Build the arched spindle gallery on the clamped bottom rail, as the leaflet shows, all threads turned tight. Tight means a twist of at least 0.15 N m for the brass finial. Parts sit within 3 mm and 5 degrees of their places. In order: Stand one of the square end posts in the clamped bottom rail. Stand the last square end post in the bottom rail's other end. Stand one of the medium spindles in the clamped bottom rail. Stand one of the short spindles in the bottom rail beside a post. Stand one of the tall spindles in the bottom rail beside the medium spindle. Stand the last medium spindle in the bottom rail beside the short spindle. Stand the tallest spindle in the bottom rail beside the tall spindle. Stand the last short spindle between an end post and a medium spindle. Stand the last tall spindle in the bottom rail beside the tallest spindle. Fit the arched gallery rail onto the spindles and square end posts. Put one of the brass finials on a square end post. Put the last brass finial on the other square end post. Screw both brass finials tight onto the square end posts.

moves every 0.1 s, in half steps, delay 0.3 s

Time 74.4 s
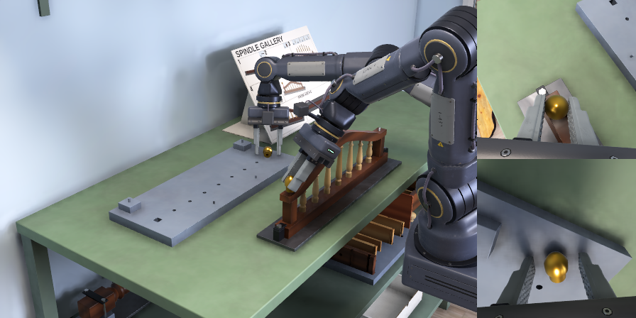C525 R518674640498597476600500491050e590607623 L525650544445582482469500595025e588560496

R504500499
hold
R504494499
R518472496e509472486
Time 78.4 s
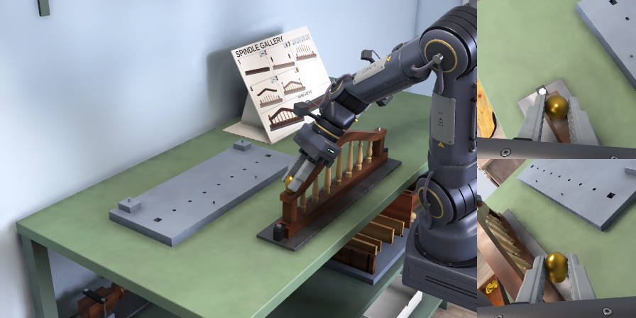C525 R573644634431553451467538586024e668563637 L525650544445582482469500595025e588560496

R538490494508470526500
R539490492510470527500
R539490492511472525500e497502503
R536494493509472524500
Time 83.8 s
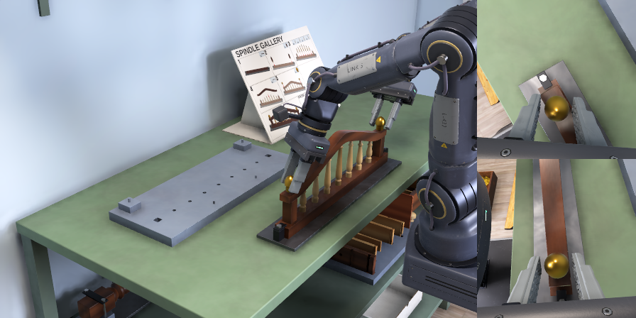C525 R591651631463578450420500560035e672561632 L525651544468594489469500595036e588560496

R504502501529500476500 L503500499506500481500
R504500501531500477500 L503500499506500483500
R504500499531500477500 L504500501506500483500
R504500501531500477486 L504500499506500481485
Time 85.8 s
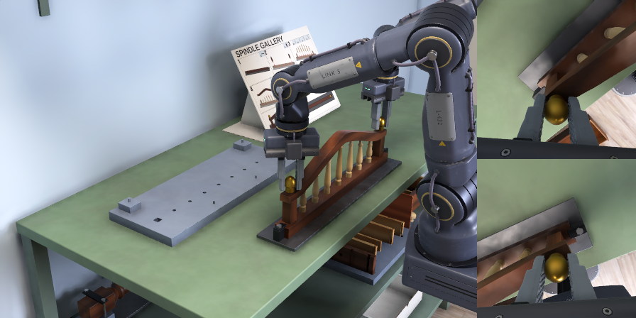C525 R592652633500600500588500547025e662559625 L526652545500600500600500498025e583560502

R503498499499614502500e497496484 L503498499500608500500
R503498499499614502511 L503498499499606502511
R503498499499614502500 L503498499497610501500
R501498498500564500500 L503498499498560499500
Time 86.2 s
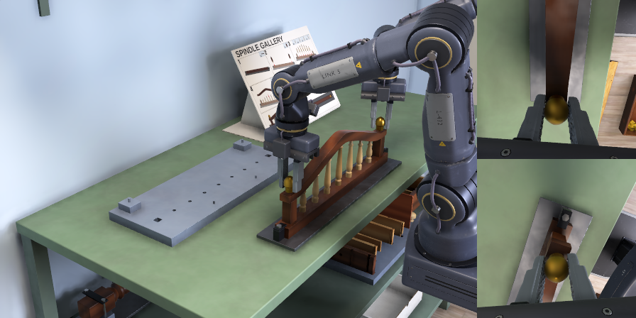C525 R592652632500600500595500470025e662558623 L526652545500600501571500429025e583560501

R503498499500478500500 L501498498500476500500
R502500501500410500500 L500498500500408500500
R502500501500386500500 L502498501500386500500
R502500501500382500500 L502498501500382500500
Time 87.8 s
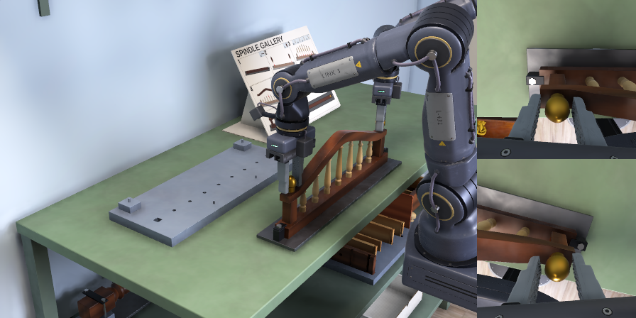C525 R592652632500600500519500598036e663559627 L526652544500600500558500581036e583560502

R503498499500384500500 L503500499500382500500
R501498498499382502500 L503498499500382500500
R500498500499380502500 L502498501500380500500
R502500501502380501500 L500498500499380502500
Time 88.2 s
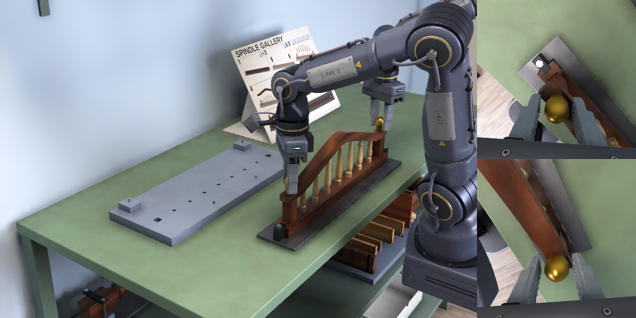C525 R592652632500600500439501580036e663560629 L526652545500600500478500598036e583560502

R503500499502380501500 L501500498499380502500
R503500499500382500485 L503500499502384501485
R502498501500384500500 L503498499502384501500
R502498501500406500500 L503498499500404500500
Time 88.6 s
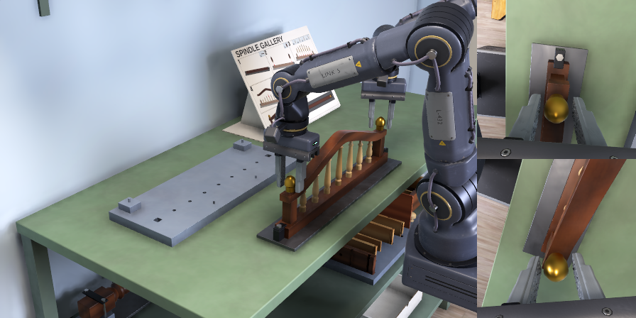C525 R592652632500600500400500508036e663560630 L526652545500600500413500549036e583560502

R503498499500452500500 L503498499500450500500
R503498499500484500500
hold
hold
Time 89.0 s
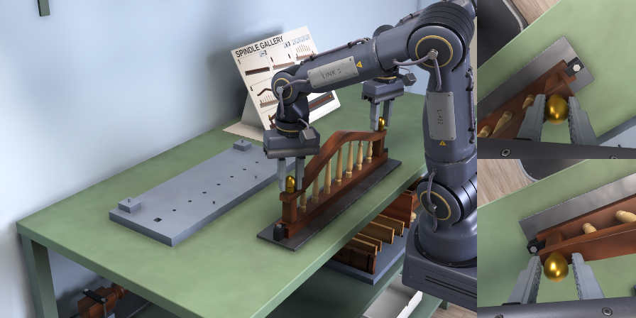C525 R592652633500600500423500436029e664561632 L526652545500600500403500475025e583560502

hold
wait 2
R501500498500546500500 L502498501500546500500
R501500498500594500500 L502498501500592500500
R503500499500616500500 L502498501500616500500
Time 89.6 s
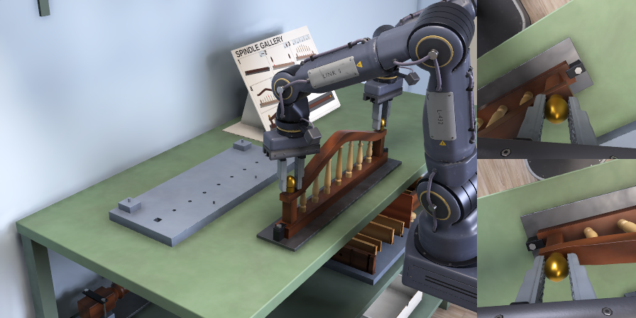C525 R592652632500600500428500431025e664561632 L526652544500600500405500468025e583560502

R503500499499618502500 L503498499500618500500
R503498499499618502500 L503498499500618500500
R503498499500618500500 L503498499500618500500
R500498500500618500500 L503498499498618499500
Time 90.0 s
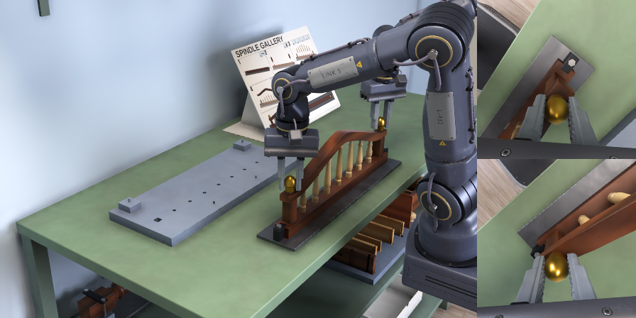C525 R592652632500600500403500476025e663561631 L526652545500600500402500519025e583560502

R501498498498618499500e494496485 L503498499498618499500
R503498499498616499500 L503498499500618500500
R503498499500620500500 L503498499500620500500
R503498499500618500500 L503498499500618500500
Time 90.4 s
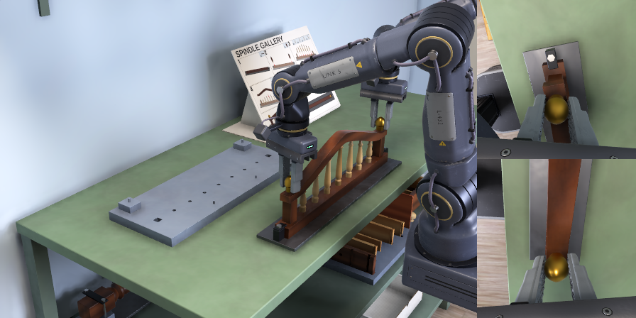C525 R592652632500600500417500556025e663560630 L526652545500600500449500586025e583560502

R503498499500620500500 L503498499497620501500
R503498499500618500500 L501498498497618501500
R503498499500620500500 L501498498500620500500
R503498499498620499500 L501498498500620500500
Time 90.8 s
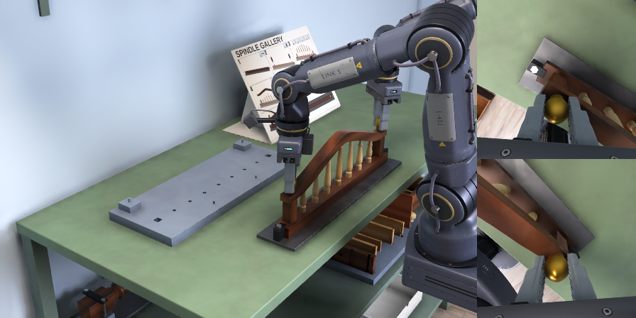C525 R592652632500600500486500599025e663559627 L526652545500600501529499596025e583560501

R501498498497620501500 L503498499499620502500
R501498498499620502500 L503498499499620502500
R501498498500620500500 L501498498499620502500
R502498501500618500500 L501498498500618500500
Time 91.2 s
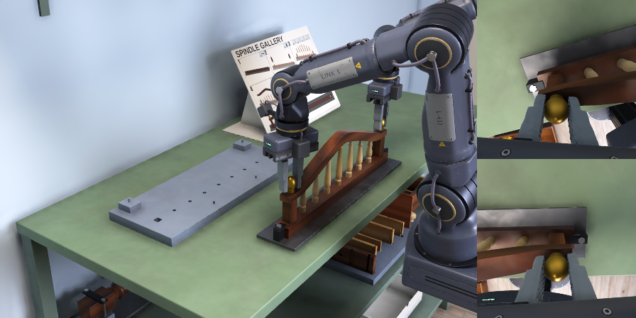C525 R592652632500600500563500577025e662559625 L526652545500600501590499544025e583560501

R502498501500618500500 L501498498499618502500
R503498499500620500500 L503498499499620502500
R503498499500618500511 L503498499499618502511
R503498499500618500500 L503498499500620500500
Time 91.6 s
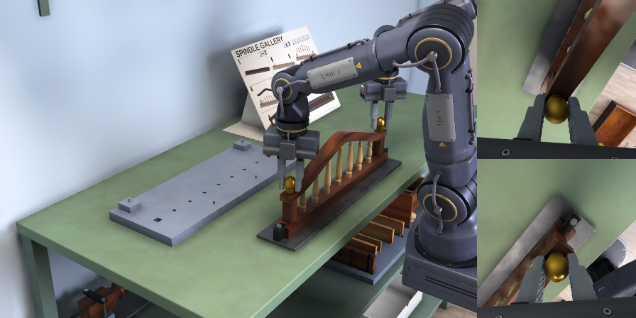C525 R592652632500600500600500505025e662558624 L526652545500600501593500462025e583560501

R503498499500604500500 L503498499500604500500
R503498499500524500500 L503498499498524499500
R503498499500440500500 L500498500498440499500
R502500501500394500500 L502498501500392500500
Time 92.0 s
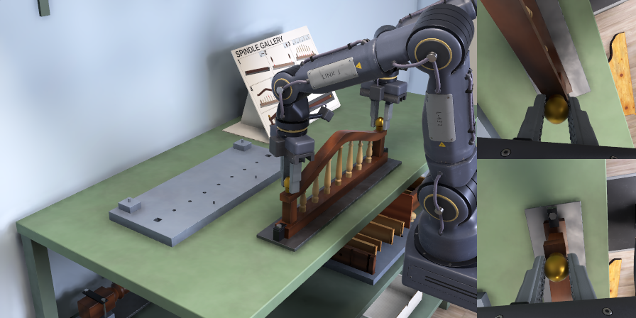C525 R592652632500600500569500428025e661558622 L526652545500600501533501405025e583560501

R502500501500382500500 L502498501499382502500
R502498501500382500500 L503498499499384502500
R503498499500382500500 L502498501500382500500
R501498498500382500500 L503500499502382501500
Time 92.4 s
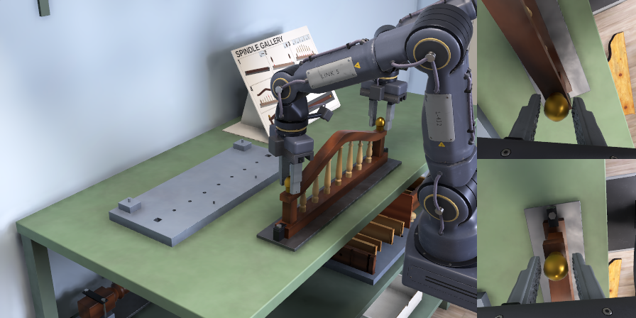C525 R592652632500600500583500444036e662558622 L526652545500600500552500414036e582560501

R503500499500384500500 L503500499500382500500
R502498501500382500500 L503498499500382500500
R502498501500382500500 L502498501500382500500
R503498499500380500500 L502498501500380500500
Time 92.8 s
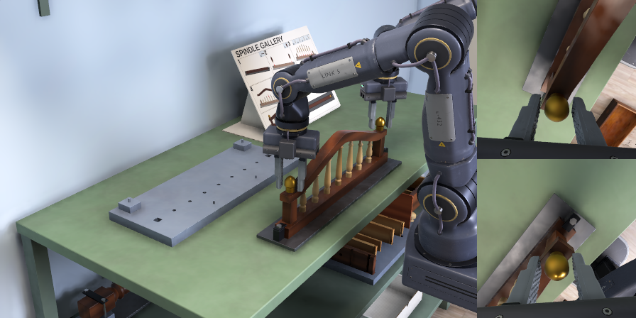C525 R592652632500600500597500523036e662559624 L526652545500600500598500480036e583560501

R503500499500382500500 L503498499500382500500
R503500499500380500500 L503498499500380500500
R502500501500382500500 L503498499500382500500
R502498501500380500500 L502500501502382501500
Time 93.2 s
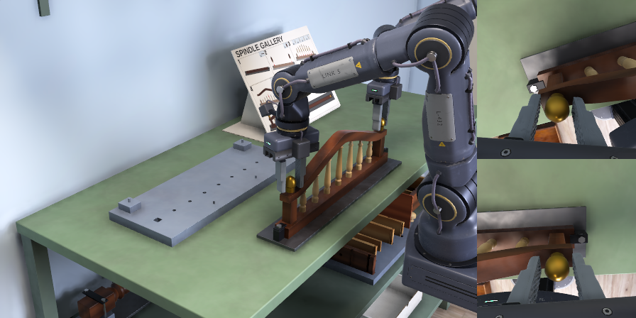C525 R592652632500600500549500587036e663559626 L526652545500600500581500559036e583560501

R502498501500382500500 L502500501502382501500
R503498499500380500500 L503498499500380500500
R501500498500382500500 L501498498500380500500
R501500498500382500500 L500498500500382500500
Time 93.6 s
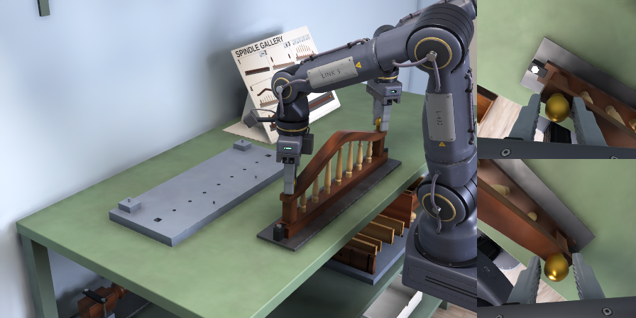C525 R592652632500600500468500595036e663560628 L526652545500600500511500599036e583560501

R503500499499380502500e501500503 L502498501500380500500
R502498501499382502500 L503498499500382500500
R503498499502380501485 L503500499500380500485
R503498499502380501500 L503500499500380500500
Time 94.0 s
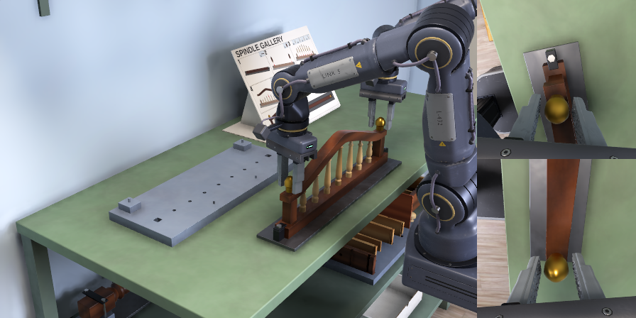C525 R592652632500600500408501539036e663561630 L526652545500600500433500574036e583560502

R503500499500398500500 L502498501500398500500
R502500501500476500500 L503498499500476500500
R502500501500560500500 L501498498499560502500
R502500501500608500500 L501500498499608502500
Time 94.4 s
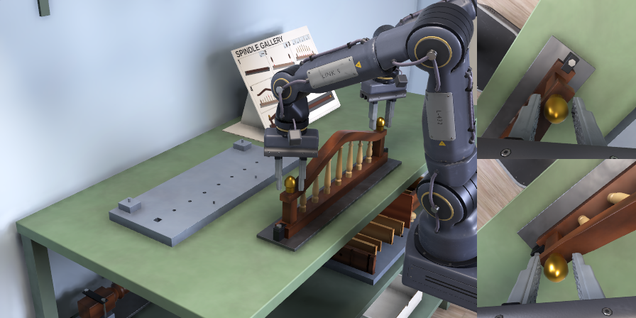C525 R592652632500600500410500457030e664561631 L526652545500600500400500499036e583560502

R502500501500620500495 L502498501500620500500
R502500501500618500500 L504498501500618500500
R503500499500620500500 L502498501500620500500
R503500499500620500500 L503498499500620500500
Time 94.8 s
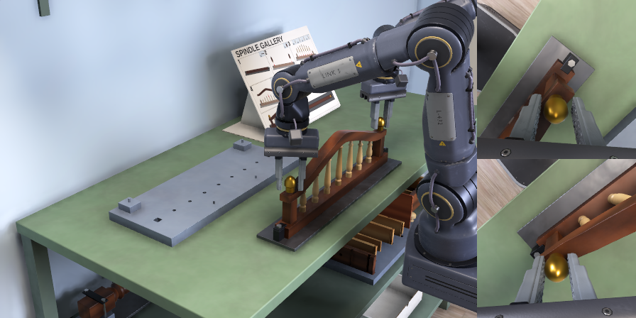C525 R592652632500600500403500476025e664561631 L526652544499600500402500519027e583560502

R503500499500618500500 L503498499501618498500
R503500499498620499500 L503498499498618499500
R503500499498620499500 L503498499498620499500
R503498499500618500500 L503498499498618499500
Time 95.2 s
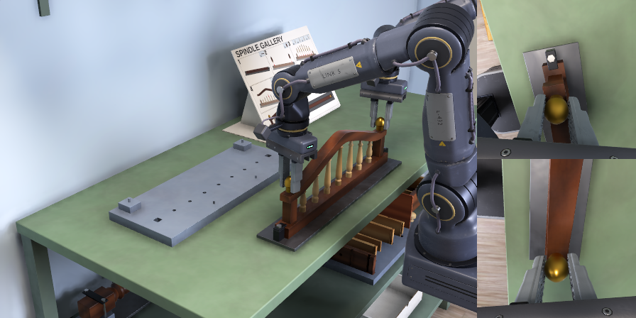C525 R592652632500600500417500555025e663560629 L526652545499600500448500586025e583560501

R503498499500618500500 L503498499500618500500
R503498499500620500500 L503498499500620500500
R503498499497618501500 L503498499500618500500
R503498499497618501500 L503498499499618502500
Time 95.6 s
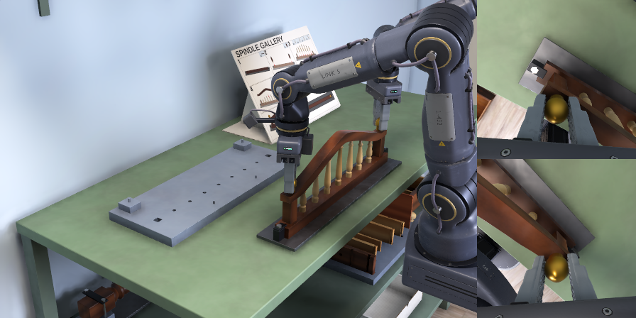C525 R592652632500600500485500599025e663559628 L526652545500600500528500596025e582560501

R501498498500618500500 L503498499499618502500
R501498498500620500500 L501498498499620502500
R501498498500620500500 L501498498498620499500
R503498499499620502500 L501498498498620499500
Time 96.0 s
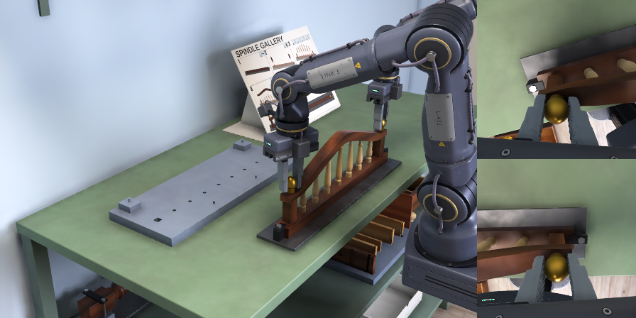C525 R592652633500600500563500577025e663559626 L526652545500600500590500544025e582560501

R503498499499620502500 L501498498499620502500
R503498499499620502500e497496484 L503498499499620502500
R501498498499618502510 L503498499500620500511
R501498498500620500500 L503498499500620500500
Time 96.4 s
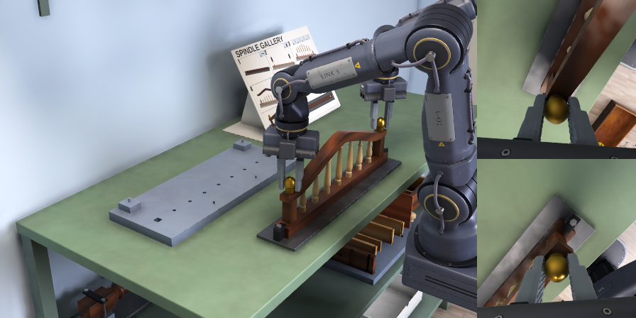C525 R592652632501600500600499504025e662558624 L526652545500600500592500462025e582560501

R500498500500612500500 L503498499500610500500
R503498499500572500500 L502498501500572500500
R503500499500528500500 L502498501500530500500
hold
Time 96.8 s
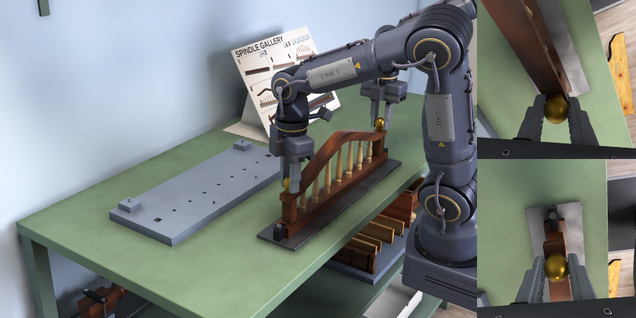C525 R592652632500600500570500429025e661558621 L526652545500600500533500406031e582560501

hold
R502498501
hold
hold
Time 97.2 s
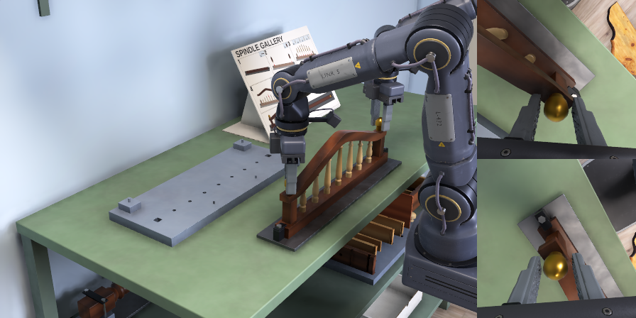C525 R592652632500600500544500410035e661557620 L526652545500600500501500400036e582560501

hold
R503500499499454502500 L501498498500452500500
R503500499499408502500 L501498498500406500500
R502498501500382500500 L503498499500382500500
R502498501500382500500 L504498501500382500500
R503498499500380500500 L502500501500380500500
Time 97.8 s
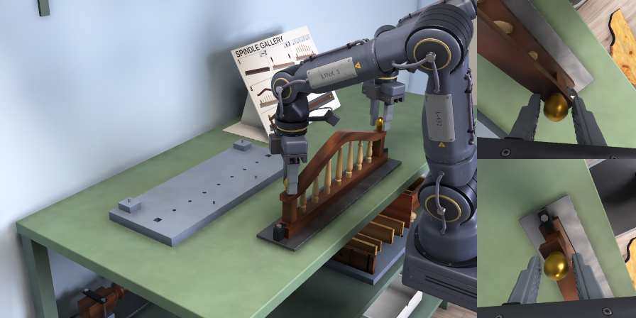C525 R592652632500600500561500421035e661558621 L526652544500600500522500403036e582560501

R503500499500380500500 L502500501500380500500
R503498499500380500500 L503498499500380500500
R502498501500382500500 L503498499500382500500
R502498501500382500500 L503498499500384500500
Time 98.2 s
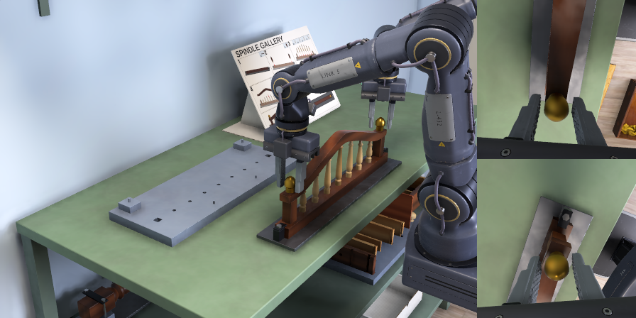C525 R592652632500600500600500492035e662558623 L526652545500600500587500451036e582560501

R502500501500382500500 L502498501500382500500
R503500499500382500500 L503498499500382500500
R503500499500380500500 L501498498500380500500
R503498499499380502500 L503500499500380500500
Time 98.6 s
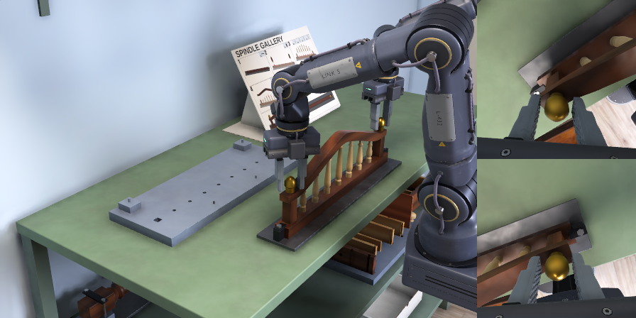C525 R592652633500600500573500568035e662559625 L526652545500600500595500531036e582560501

R502498501499382502500 L502500501500380500500
R502498501502380501500 L502500501500380500500
R503500499502382501500 L500498500500382500500
R501500498500382500500 L503498499500382500500
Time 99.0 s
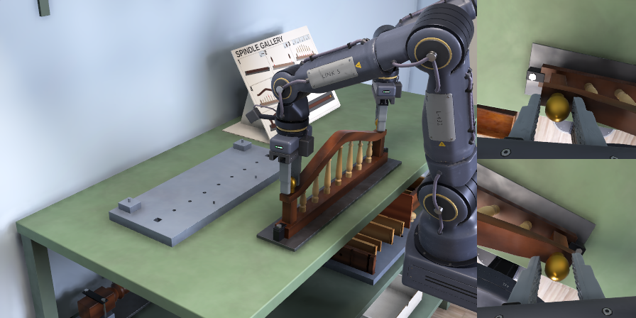C525 R592652632500600499498501600035e663559627 L526652545500600500540500592036e582560501

R503500499500382500500 L503498499500382500500
R502498501500380500500 L503498499500382500500
R503498499500382500500 L502498501500382500500
R501498498500382500500 L502498501500382500500
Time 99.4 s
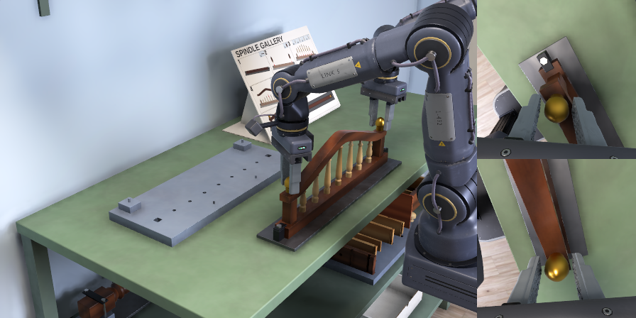C525 R592652632500600500424500565035e663560629 L526652545500600500458500591036e582560501

R503500499502384501500 L503500499499382502500
R502500501502382501500 L503500499499380502500
R502498501500380500486 L503498499500380500485
R500498500498380499500 L500498500502380501500
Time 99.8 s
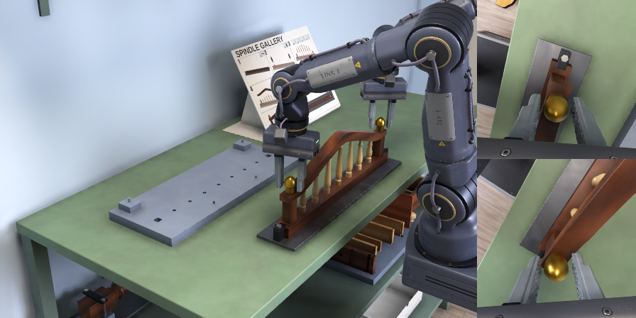C525 R592652632500600500401500488035e663561631 L526652545500600500405500531036e582560502

R503498499500398500500 L500498500500398500500
R503500499499474502500 L503498499500474500500
R503500499499560502500 L503498499500560500500
R503500499500608500500 L503498499500608500500
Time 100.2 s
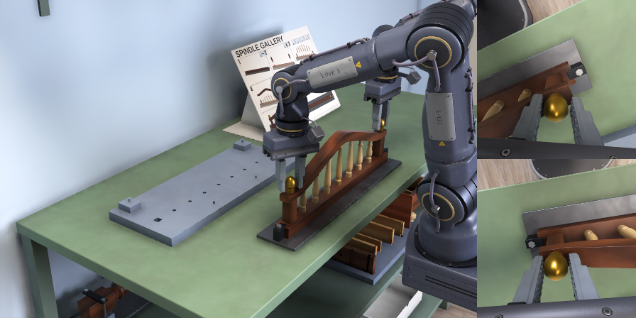C525 R592652632500600500442500419025e663561633 L526652545500600500413500450026e583560502

R503500499500618500496 L503498499500618500500
R503500499500618500500 L503498499500618500500
R503500499500618500500 L503498499500618500500
R503500499500620500500 L503498499500620500500
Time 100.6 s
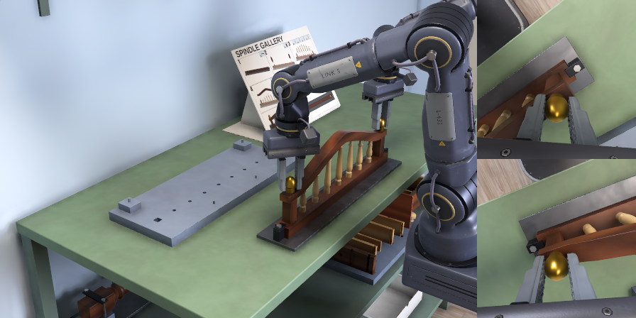C525 R592652632500600500415500447025e664561632 L526652545500600500401500488025e583560502

R503500499498620499500 L503498499500620500500
R501498498498620499500 L503498499500620500500
R501498498498616499500e494496485 L503498499498616499500
R501498498500618500500 L503498499498618499500
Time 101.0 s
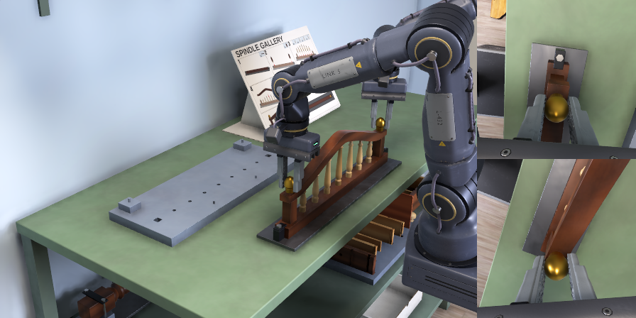C525 R592652632500600500404500528025e664560631 L526652545500600500424500566025e583560501

R503498499500620500500 L503498499498620499500
R503498499500618500500 L503498499500618500500
R503498499500618500500 L503498499500618500500
R503498499498618499500 L501498498500620500500
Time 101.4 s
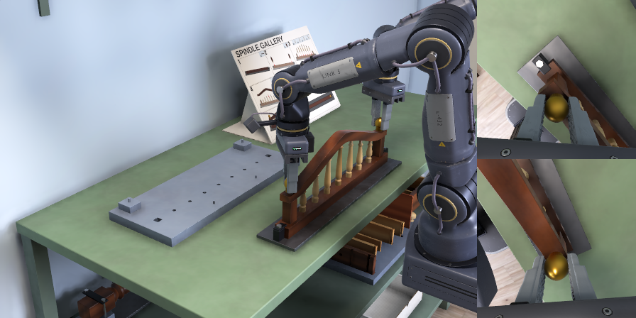C525 R592652632500600500456500590025e663560628 L526652545500600500498500600025e583560501

R503498499497620501500 L501498498498620499500
R503498499499618502500 L503498499499618502500
R501498498500618500500 L503498499499618502500
R501498498500620500500 L503498499500622500500
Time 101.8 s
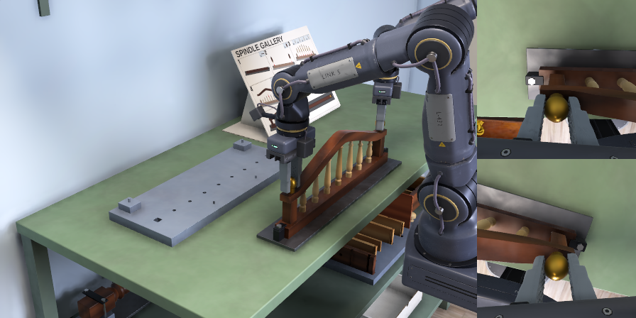C525 R592652632500600500537500593025e663559626 L526652545500600500573500568025e583560501

R500498500500618500500 L500498500500618500500
R502498501499620502500 L502498501500620500500
R503498499499620502500 L502498501500618500500
R503498499499620502500 L503498499500620500500
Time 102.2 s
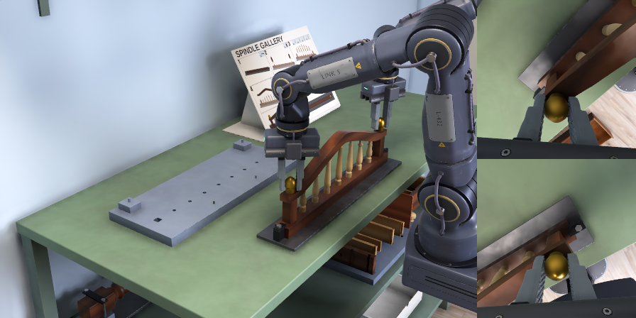C525 R592652632500600500594500535025e662559625 L526652545500600500600500492025e582561501

R503498499500618500511 L503498499500620500511
R503498499500618500500 L503498499500618500500
R503498499500602500500 L503498499500602500500
R503498499500524500500 L503498499500524500500
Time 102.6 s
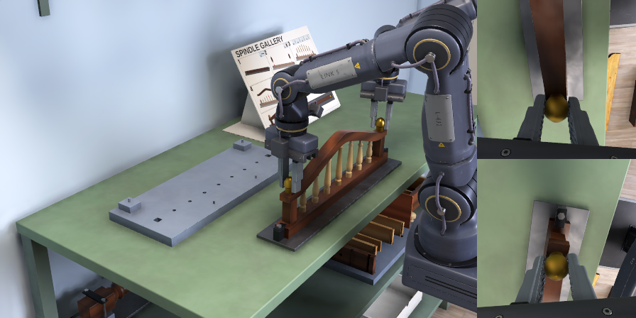C525 R592652632500600500588500453025e662558623 L526652545500600500560500420025e582561501

R502500501500440500500 L502498501500440500500
R502500501500392500500 L502498501500392500500
R502498501500382500500 L502498501500382500500
R503498499500382500500 L503498499500382500500
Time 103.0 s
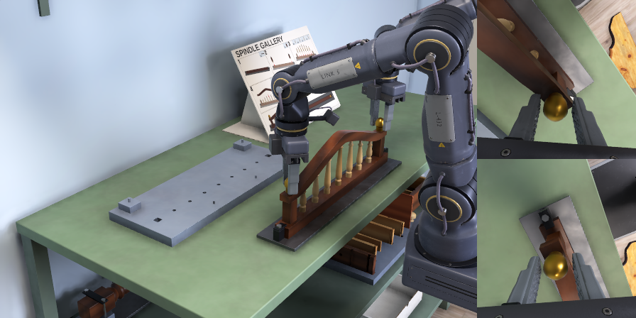C525 R592652632500600500562500421036e661558621 L526652544500600500523500403036e582561501

R503498499500380500500 L503498499500380500500
R502500501500382500500 L503498499500382500500
R502500501500382500500 L502500501500382500500
R502500501500382500500 L502500501500380500500
